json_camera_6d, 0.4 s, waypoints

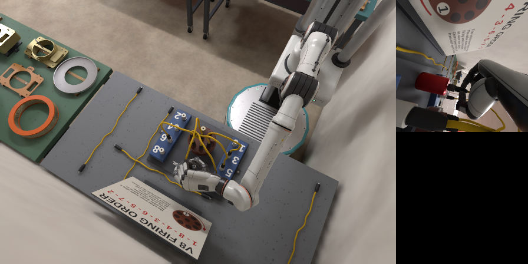R -54 119 1010, -37 -63 68, -93 28 -25, 0, tips 22 52 152, 26 82 156, 9 64 89, -14 61 79, -31 59 72. Base. Camera 1129, -1 -37 -93
{"arm": {"position": [-0.054, 0.119, 1.010], "rotation": [0.039, 0.722, 0.691, -0.927, 0.284, -0.245], "gripper": 0.000, "thumb": [0.022, 0.052, 0.152], "index": [0.026, 0.082, 0.156], "middle": [0.009, 0.064, 0.089], "ring": [-0.014, 0.061, 0.079], "little": [-0.031, 0.059, 0.072]}, "base": [0.000, 0.000, 0.000]}

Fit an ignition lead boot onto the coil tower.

{"arm": {"position": [-0.052, 0.121, 1.016], "rotation": [0.058, 0.714, 0.697, -0.928, 0.296, -0.226], "gripper": 0.000, "thumb": [0.026, 0.065, 0.147], "index": [0.029, 0.066, 0.148], "middle": [0.009, 0.064, 0.089], "ring": [-0.014, 0.062, 0.079], "little": [-0.031, 0.059, 0.072]}, "base": [0.000, 0.000, 0.000]}
